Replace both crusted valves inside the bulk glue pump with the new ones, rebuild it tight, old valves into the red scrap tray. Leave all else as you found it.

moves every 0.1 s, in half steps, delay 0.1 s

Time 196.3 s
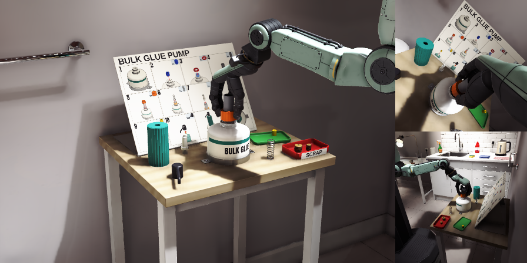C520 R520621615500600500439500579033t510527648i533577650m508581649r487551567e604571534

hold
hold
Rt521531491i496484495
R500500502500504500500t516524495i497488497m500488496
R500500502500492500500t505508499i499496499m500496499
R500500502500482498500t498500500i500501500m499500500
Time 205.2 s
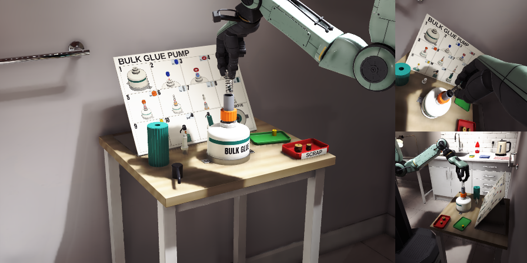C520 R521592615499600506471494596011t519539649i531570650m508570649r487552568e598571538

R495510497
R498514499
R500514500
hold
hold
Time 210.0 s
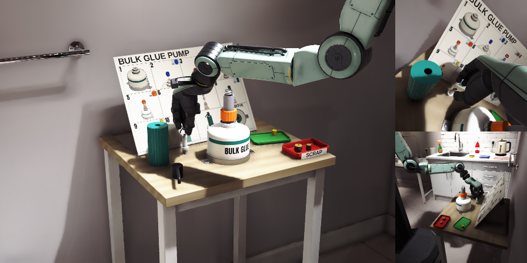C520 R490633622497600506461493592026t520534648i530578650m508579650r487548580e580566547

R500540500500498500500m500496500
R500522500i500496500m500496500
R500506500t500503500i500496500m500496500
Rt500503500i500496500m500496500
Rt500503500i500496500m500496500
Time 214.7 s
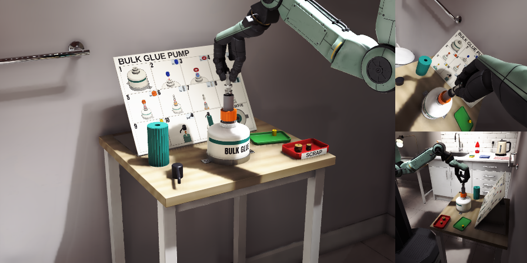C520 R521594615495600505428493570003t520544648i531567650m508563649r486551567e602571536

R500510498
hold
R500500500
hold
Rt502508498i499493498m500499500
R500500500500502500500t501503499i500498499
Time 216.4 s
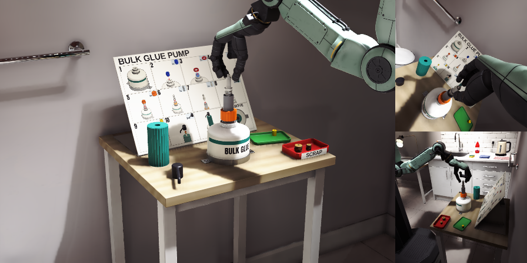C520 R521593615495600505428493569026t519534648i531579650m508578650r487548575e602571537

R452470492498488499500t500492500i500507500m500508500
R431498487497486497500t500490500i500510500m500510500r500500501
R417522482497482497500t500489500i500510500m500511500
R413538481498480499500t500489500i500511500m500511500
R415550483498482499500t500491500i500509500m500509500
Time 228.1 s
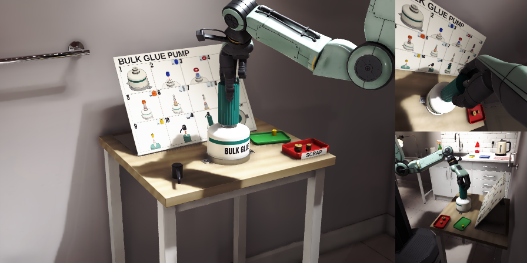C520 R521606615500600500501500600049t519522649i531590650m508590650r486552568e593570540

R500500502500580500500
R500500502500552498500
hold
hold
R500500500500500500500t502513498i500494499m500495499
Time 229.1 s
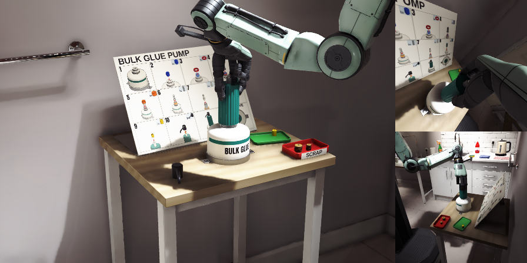C520 R521606615500600500558500582052t519519649i531591650m508591650r486552568e580566546

R502500500500420500500t500498500i500503500m500503500
R502498500500424500500t500494500i500506500m500506500r500499503
R500500500500426502500t500496500i500505500m500504500r500498507
R500500500500430502500t500498500i500502500r500497508
R500500500500436502500r500498507
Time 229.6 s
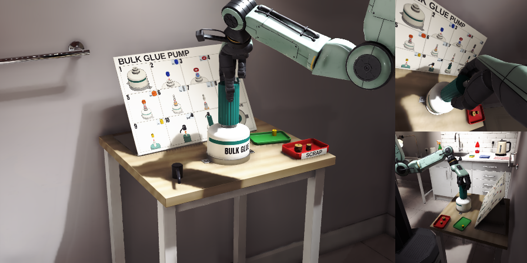C520 R521606615501600500492501600063t519515649i531597650m508597650r487550571e596570539

R500500500500438502500t500501500r500499505
R502498500500440502500
R502498500500440502500r500500502
R500500500500440502500
R500500502500440500500
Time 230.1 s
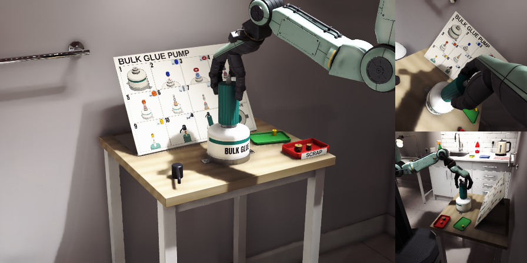C520 R521606615500600500437500578062t519516649i531597650m508597650r487548579e602571536

R500500502500440500500
R500500500498438500500
R500500500498436500500
R500500502500434500500
R500500502500428500500
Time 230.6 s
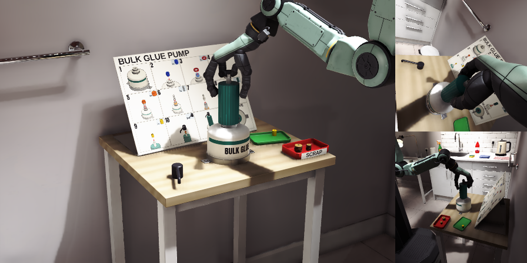C520 R521606615500600500404500528062t519516649i531597650m508597650r487548580e599570543

R500500500498424499500
R500500500498420499500t500504500i500496500m500496500
R500500500500412498500t500505500i500495500m500495500
R500500502500424498500i500495500m500495500
R500500500498462499500t500504500i500494500m500495500
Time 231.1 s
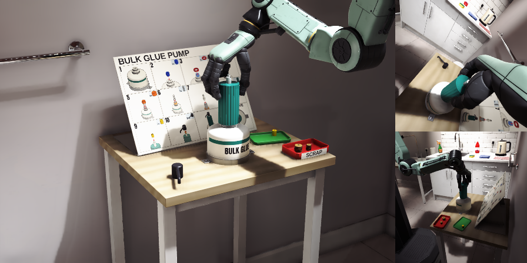C520 R521606615500600501411500454056t519518649i531593650m508593650r487548580e589565561

Rt500500499i500494500m500495500
R501500498500502500500t500504499i500498499m500499499
R502500500500518500500t501511499i500496499m500497499r500500497
R502500501500552498500t502518497i499494498m500495498r500500496
R500500500500578500500t503516498i499493499m500494499
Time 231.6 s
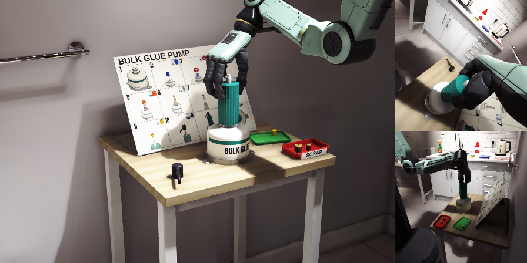C520 R521606615500600500417500444051t518520649i531590650m508590650r487548579e587564564

R500500498500584500500t502516498i499491499m500492499r500500497
R500498498502580500500m500492498r500500497
R500500498502576500500r500500497
R500500498502570501500r500501497
R500500498502566501500t503516497r500501497
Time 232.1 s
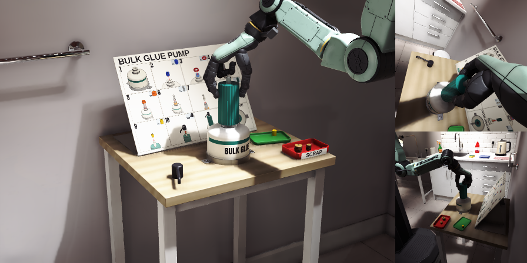C520 R521606616501600499401501517049t518521649i531590650m508590650r487548573e597570546

R500500498500564500500
R500500500500562500500r500501497
R500500500502560500500
R500500498502560500500
R498500499502560500500r500502499
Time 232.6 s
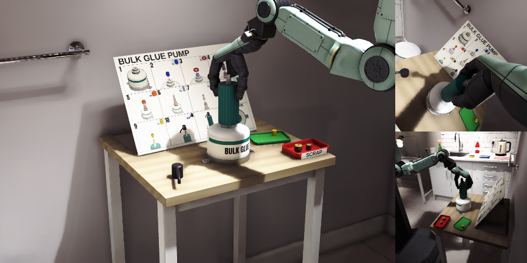C520 R521606616500600499425500566049t519521649i531590650m508590650r487550569e602571536

R498500499500560498500
R498498500500560498500
R498500500500562498500
R498500500500566498500
R500500500500570498500
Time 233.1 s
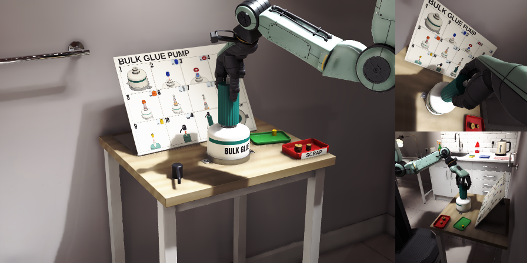C520 R521606615500600500480500598049t519521649i531589650m508590650r487552568e598571537

R498500500500574498500
R498500500500580498500
R498500500500580498500
R498498500500552498500
R498498500500520498500
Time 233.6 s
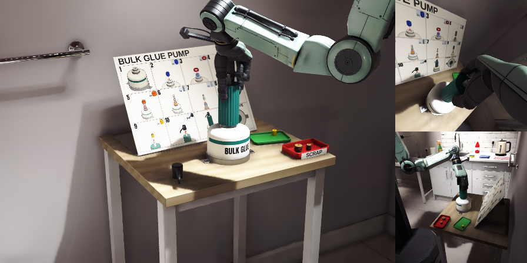C520 R521606615499600501551500586049t519521649i531589650m508589649r487552568e583567545

hold
Rt504516498
Rt503513498i499493499m500494499
Rt501505500i499497500m500498500
R500498500498502500500t499500500i500501500m500501500
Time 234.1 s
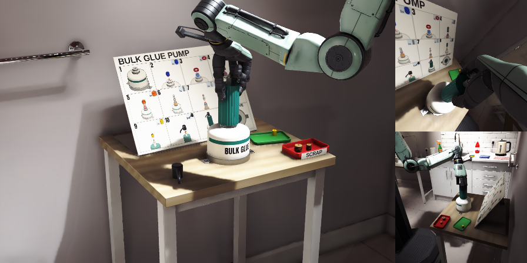C520 R521606615500600500558500581050t519521649i531589650m508590650r487552568e580567546

Rt500499500
R500500500500498498500i500501500
R500500500500470498500t500499500i500501500m500501500
R500500500500436500500t500498500i500503500m500503500
R502500500500420502500t500495500i500506500m500506500r500499503
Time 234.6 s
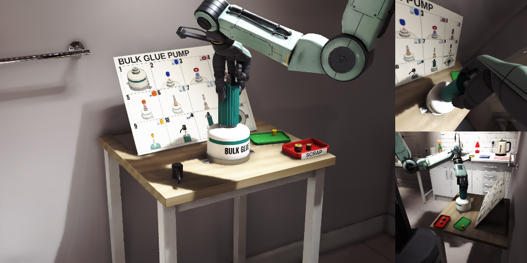C520 R521606616501600499545500590054t518518649i531592650m508592650r487552568e582567545

R502500500500422502500t501496500m500505500r500497507
R502500500500426502500t501499500m500502500r500497508
R500500500500430502500r500498507
R500500500500434502500r500499505
R502500500500438500500r500500503
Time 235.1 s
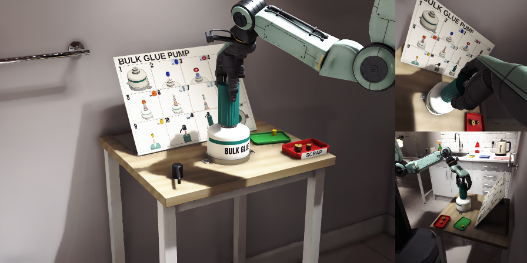C520 R521606615500600499475501597062t519515649i531597650m508597650r487548577e598571538

R502500500500440500500
R500500500500440502500
R500502500500440502500
R500502500500440502500
R500500500500440500500
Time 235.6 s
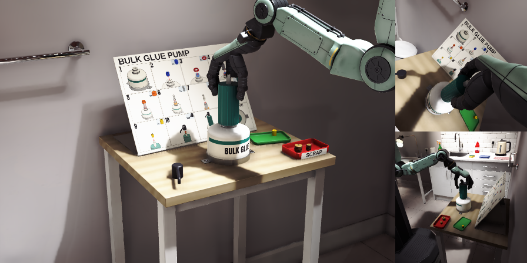C520 R521606615500600500425500566062t519516649i531597650m508597650r487548579e602571536

R500498500498438500500
R500500502498436500500
R500500502500434500500i500499500
R502500500500430500500
R502500500498426499500
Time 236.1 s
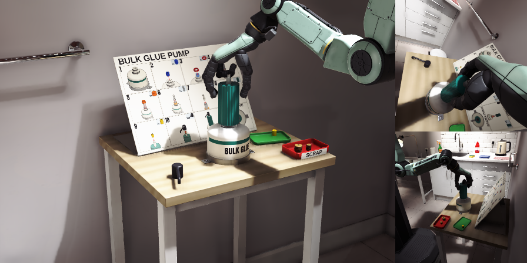C520 R521606615500600501400500510062t519516649i531597650m508597650r487548579e597570545

R500502500498420499500t500504500i500497500m500497500
R498500500500412498500t500505500i500495500m500495500
R500500502500420498500t500505500i500494500m500495500
R500500500498456499500t500504500i500494500m500495500
R500500498498490499500t500499500i500494500m500495500
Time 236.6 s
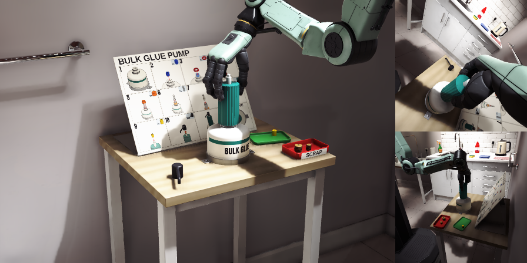C520 R521606616499600500420500440053t520519649i531591650m508592650r487548579e587564564

R501498498500502498500t500501500i499498500m501500500
R502500500500516500500t500508499i499496499m500498499r500500499
R502502501500550500500t501514498i499494498m500496498r500500496
R502500500500578500500t502517497i499492498m500493498
R501500498500584500500r500500496
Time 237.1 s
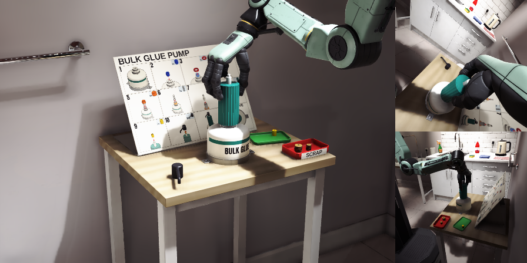C520 R521606616500600500407500462050t519521648i531590650m508590649r487549577e589565562

R500500498500580500500i499491499m500492499r500500497
R500500500502576500500r500500497
R500500500502568500500t503515498r500501497
R500500498502564500500
R500500498502562500500r500501497
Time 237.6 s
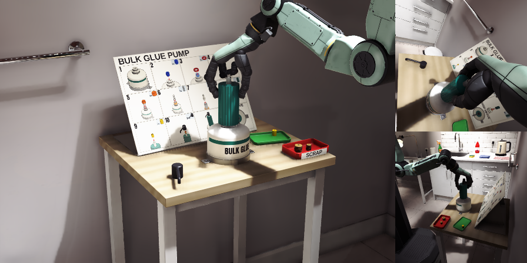C520 R521606616500600499404500528050t519521648i531589650m508590650r487549572e598570544

R500500498500562500500
R500500498500560500500t502516498r500501497
R500500498502558500500
R500500498501560498500
R500500498500560498500
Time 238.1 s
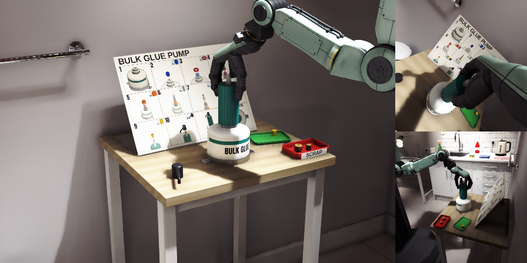C520 R521606615500600500440500580050t519521649i531589650m508590650r487551568e602571536

R500500500500560500500
R500500500500562498500
R498500499500566498500
R498500499500570498500
R500500500500572498500
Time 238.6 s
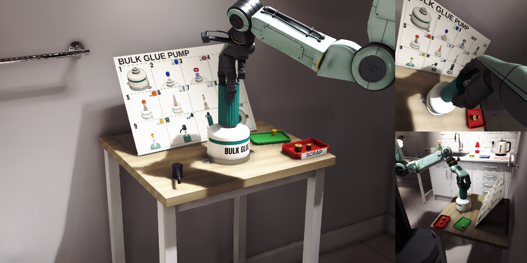C520 R521607615500600500491500600050t519521649i531589650m508590650r487551568e597571538

R498500500500578498500
R498500500500582498500
R498500500500560498500
hold
R500498500498504500500
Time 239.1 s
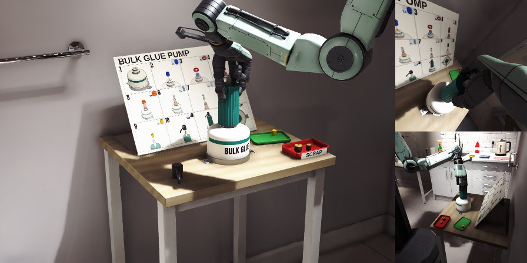C520 R521607615500600501558499582050t518521649i531589650m508590650r487551568e581567546

Rt504516498m499493498r500501500
Rt503514498i499492499
Rt501507499i500497499m500497499
R498500500500502500500t499500500i500501500m501500500r500499500
R500500500500504500500t499500500m501501500
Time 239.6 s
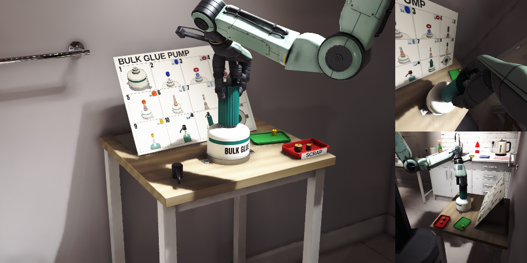C520 R521607615500600500558500581051t519520649i531590650m508590650r487551568e580567546

Rt500499500m500501500
R500500500500476500500i500501500m500501500
R500500500500440500500t500498500i500502500m500502500
R502500500500422500500t500495500i500507500m500506500r500500502
R502500500500420500500t500496500i500506500m500505500r500499506
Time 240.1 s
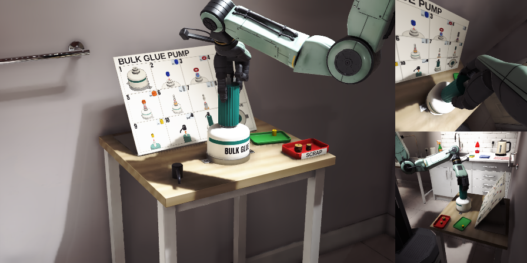C520 R521607615500600500533500594056t519518649i531592650m508593650r487550568e585568544

R502500500500424502500t501499500i500503500r500497507
R500500500500430502500r500498508
R500500500500434502500r500500506
R500500500500438502500
R502500500500440502500
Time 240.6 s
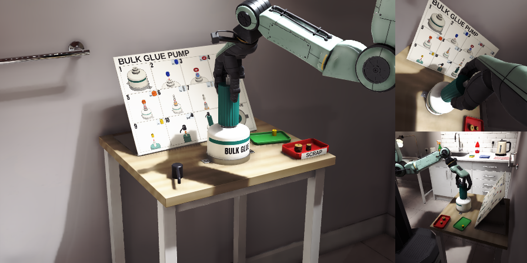C520 R521607615500600500465500594062t519515649i531597650m508597650r487548578e599571537

R502500500500440500500r500500501
R500500500500442500500
R500500500500442502500
R500502500499442502500
R500500502498440500500
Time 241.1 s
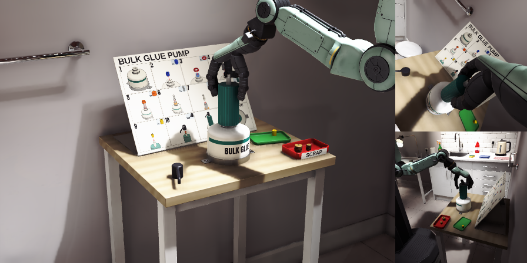C520 R521607615500600500420500560062t520515649i531597650m508597650r487549580e602571537

R500500502500436500500
R500500500500436500500
R500500500500432500500
R500500500500426498500
R502500501498420499500t500502500i500497500m500497500
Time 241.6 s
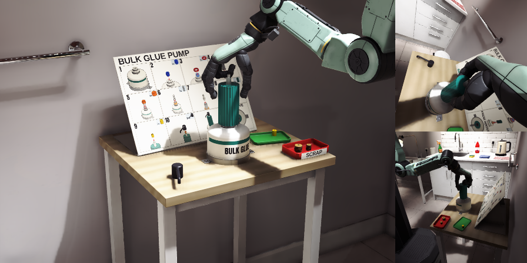C520 R521607615500600501400499507062t520515649i531597650m508597650r487549580e597569547

R500500502498414499500t500505500i500495500m500495500
R500500502500414498500i500495500m500495500
R500500500500446498500t500504500i500494500m500494500
Rt500504500i500494500m500495500
Rt500499500i500498500m500499500
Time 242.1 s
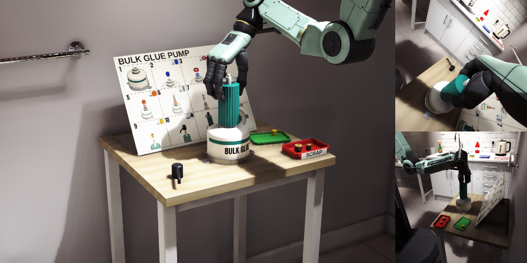C520 R521607616500600500420500440052t520519649i531591651m508590650r487549580e586563565

R501500498500508500500t500506499i499497499m500498499r500500499
R502502500500538500500t501512498i499494498m500495498r500500496
R502502500500572498500t502517498i499492499m500493498
R501500498500584500500t502515498i499492499r500500496
R501500498500582500500t502516498i499491499m500492498r500500497
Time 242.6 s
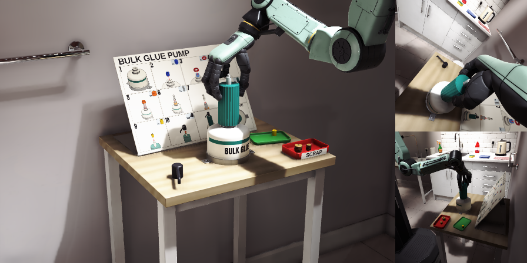C520 R521607616501600500404501473050t519521649i531590650m508590650r487549576e590566559

R501500498500578500500r500500497
R500500498500572502500t503515498r500501497
R500500498502566501500
R500500498502566500500r500501497
R500500498502564500500
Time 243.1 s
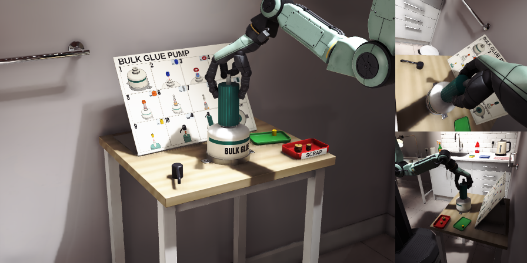C520 R521607616500600500409500541050t519521649i531590650m508590650r487550571e599570542

R500500498502560500500r500501497
R500500498500560500500
R500500498500560500500
R500500498502560500500
R500500498502562500500
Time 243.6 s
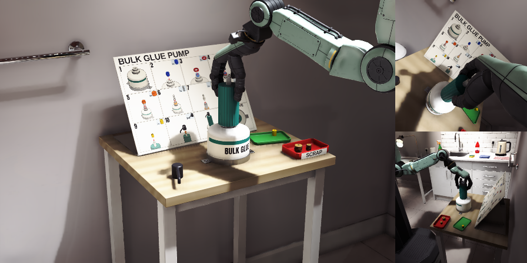C520 R521607616500600499447500585050t519521649i531590650m508590650r487551568e602571536

R498500499500562500500
R498500499500564498500
R498500499500568498500
R498500499500572498500
R498500500500578498500
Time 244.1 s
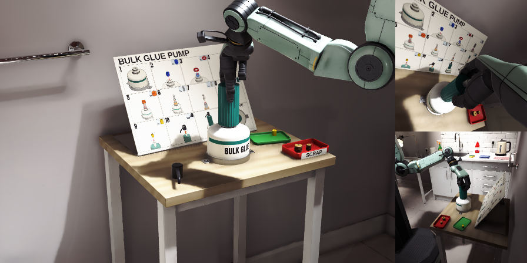C520 R521607615499600499507501600050t519521649i531590650m508589650r487551568e595570539

R498500500501584498500
R498498500501570498500t503516498r500501499
R498498500500536498500
hold
hold
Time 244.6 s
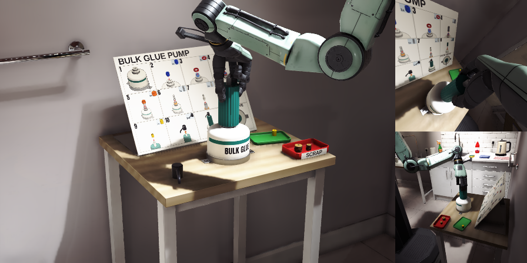C520 R521607615500600500558500581050t519521649i531590650m508589650r487552567e580567546

Rt503513498i499493499m500494499
R498500500500502500500t501505500i500497500m500498500
R498500500500504500500t499500500i500501500m500501500
R498500500500498500500t500499500
R498500500500466500500i500501500
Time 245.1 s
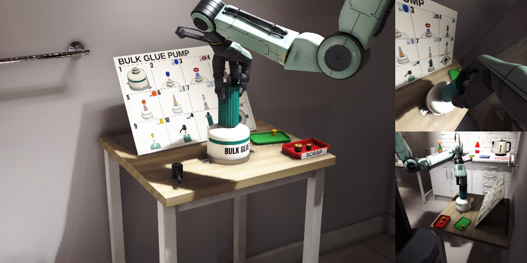C520 R521607615500600500559500581052t519519649i531591650m508591650r487552567e580566546

R500500500500432500500t501499500i500501500m500501500
R502500500500420502500t500497500i500502500m500502500
R502498500500422502500t500495500i500506500m500506500r500499503
R502500500500426502500i500505500r500498506
R500502500500432502500t500499500m500503500r500499506
